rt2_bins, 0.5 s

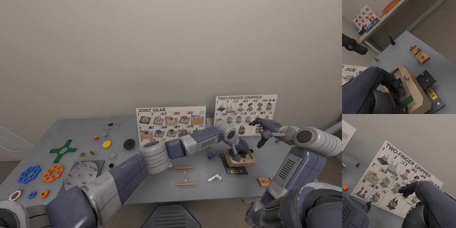R 411 -439 252, 17 -3 -99, 97 -17 17, 96, tips 15 -12 123, 24 106 124, 6 106 126, -10 40 66, -22 39 60. L 366 -363 132, 1 -3 -100, 5 100 -3, 16, tips 14 -32 125, 23 -63 125, 6 -63 126, -10 -43 56, -22 -42 51. Base. Head -3 46. Camera 113 -8 726, 69 -3 -72, -5 -100 0

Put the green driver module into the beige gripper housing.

0 128 128 128 128 128 128 89 127 145 129 128 110 129 128 112 128 128 128 128 128 128 128 129 156 150 127 127 145 203 128 126 127 128 128 128 128 128 128 128 129 131 128 129 130 128 128 128 128 128
